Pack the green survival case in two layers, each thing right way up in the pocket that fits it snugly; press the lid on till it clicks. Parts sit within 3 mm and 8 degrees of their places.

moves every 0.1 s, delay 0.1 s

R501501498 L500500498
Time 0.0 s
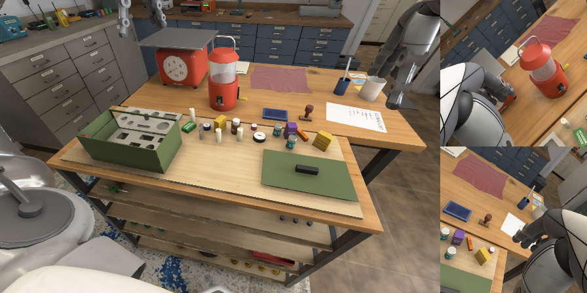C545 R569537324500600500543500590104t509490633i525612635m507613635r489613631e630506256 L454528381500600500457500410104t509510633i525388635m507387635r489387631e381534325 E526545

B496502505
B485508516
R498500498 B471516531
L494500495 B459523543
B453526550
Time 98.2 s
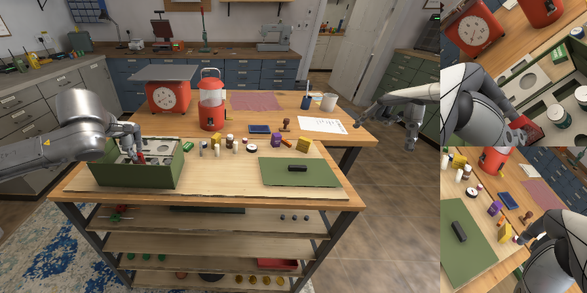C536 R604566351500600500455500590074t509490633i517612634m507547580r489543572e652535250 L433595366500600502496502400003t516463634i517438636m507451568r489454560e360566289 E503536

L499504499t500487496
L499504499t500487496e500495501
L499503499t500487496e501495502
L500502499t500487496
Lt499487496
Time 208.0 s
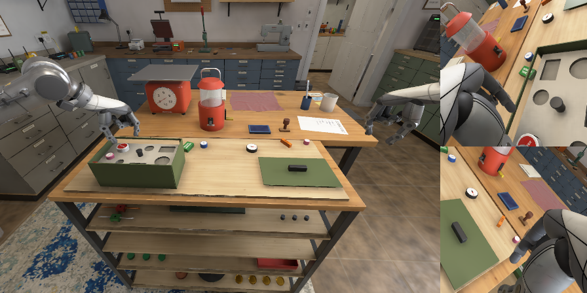C536 R603566351500600500456500590019t515526634i517576636m507547580r489543571e650526248 L428581375500600501426500432032t513483634i517416635m507453578r489457570e361558292 E503536

L557499511m500500501
L557500511m500500501
L556502511
L556503511
L556504511
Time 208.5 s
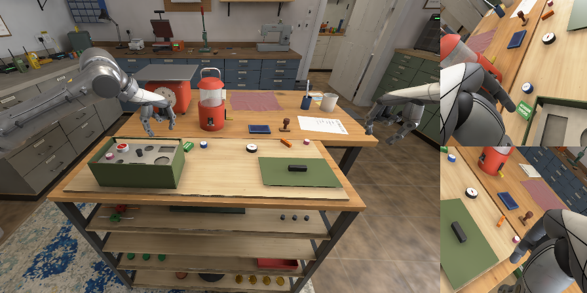C536 R603566351500600500456500590019t515526634i517576636m507547580r489543571e649526248 L455580381499600500426500432032t513483634i517416635m507453580r489457571e375561308 E503536

L556505511
L556506511500500499500
L555507511
L555508511
L555509511
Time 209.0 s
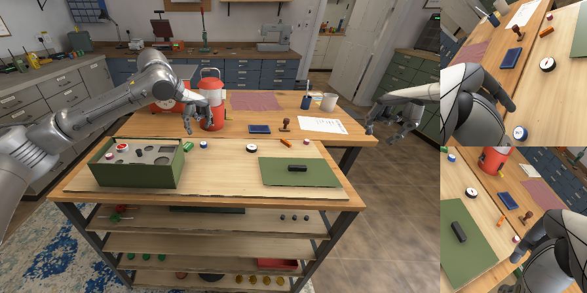C536 R603566351500600500456500590019t515526634i517576636m507547580r489543571e649526248 L484582387500600499426499433032t513483634i517416635m507453580r489457571e397563324 E503536

L554510511
L554512511e549497516
L553514511
L552517511
L548523510
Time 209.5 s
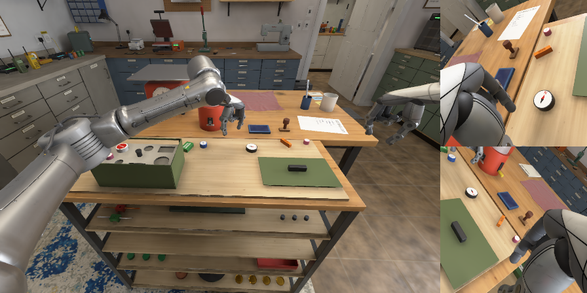C536 R603566351500600500456500590019t515526634i517576636m507547580r489543571e649526248 L516588394499600499426499433032t513483634i517416635m507453580r489457571e427564334 E503536

L541527509
L525529505
L509526502
L499517500
hold
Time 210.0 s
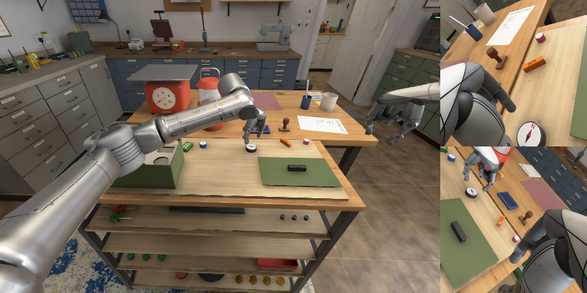C536 R603566351500600500456500590019t515526634i517576636m507547580r489543571e649526248 L531601397500600500426500433032t513483634i517416635m507453580r489457571e438570334 E503536

hold
hold
L498505499
L498510499
L498513499
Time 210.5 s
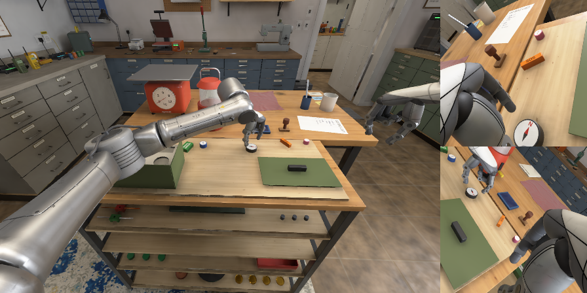C536 R603566351500600500456500590019t515526634i517576636m507547580r489543571e649526248 L531603397500600500426500432032t513483634i517416635m507453580r489457571e438572334 E503536

L499512499
L499511499
L499510499
hold
L499502499
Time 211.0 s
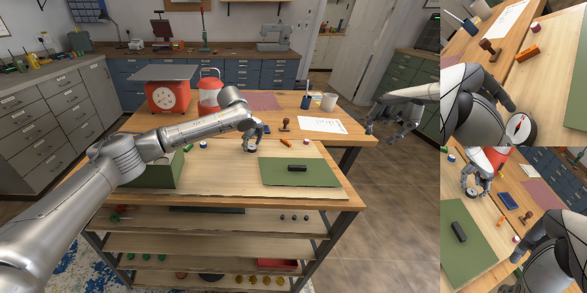C536 R603566351500600500456500590019t515526634i517576636m507547580r489543571e649526248 L531609397500600500426500432032t513483634i517416635m507453580r489457571e438575333 E503536

hold
Lt501497500i500503500
Lt501496500i500504500
Li500504500
Lt501497500i500504500
Lt500497500i499504500
Lt500501500i500499500
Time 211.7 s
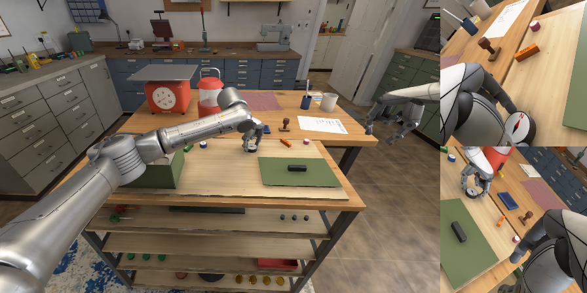C536 R603566351500600500456500590019t515526634i517576636m507547580r489543571e649526248 L531609397500600500426500432026t514479634i517420635m507453580r489457571e438575333 E503536

Lt500495499i500505499m500500499r500500499
Lt501488498i502512498m500500497r500500497
Lt501483497i502517497m500500496
Lt501484497r500500497
L499495499t501483497i501516496m500500497r500500497
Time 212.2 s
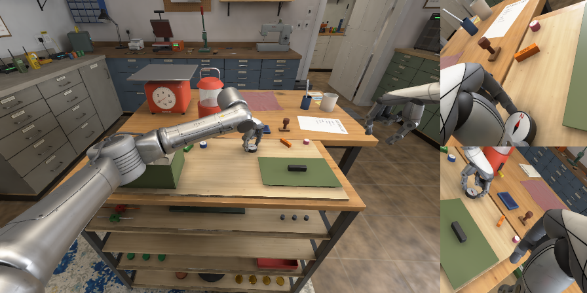C536 R603566351500600500456500590019t515526634i517576636m507547580r489543571e649526248 L531609397500600500426500432024t514478634i517422635m507453577r489457568e438575333 E503536

L499486499t501483497m500500497r500500497
L494474497t501483497m500500497r500500497
L487464493t501483497m500500497r500499497
L477460488t501483497m500500497r500499497e479476502
L468464482500500501500t501483497m500500497r500499497e469479499
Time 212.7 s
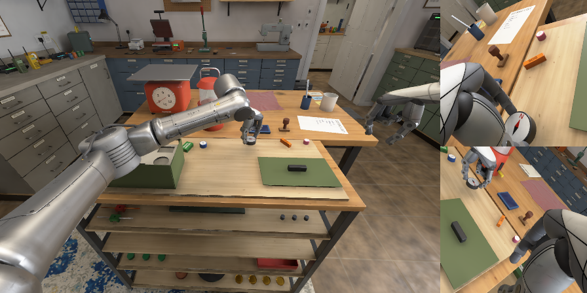C536 R603566351499600500456500590019t515526634i517576636m507547580r489543571e649526247 L528597396500600501426501433024t514478634i516422635m507453572r489456563e435570334 E503536

L460470479t501483497m500500497r500499498e464484497
L456476477500500501500t501483497m500499498e460487494
L455480476501500501500t501483497m500499498r499498499
L453483475t501483497m500499499
L453486474500500501500t501483496
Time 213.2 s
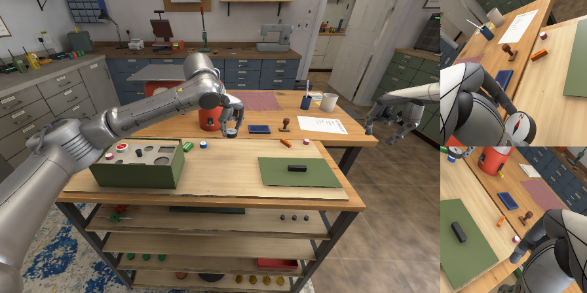C536 R603566351499600500456500590019t515526634i517576636m507547580r489543571e649526248 L507583385499600503427501432024t514478634i516422635m507452568r489454560e415563331 E503536

L452489474t501483496
L451491474500500502500t501483496
L451494475t500483497
L451497474t500483497
L450499474500500501500t500483497
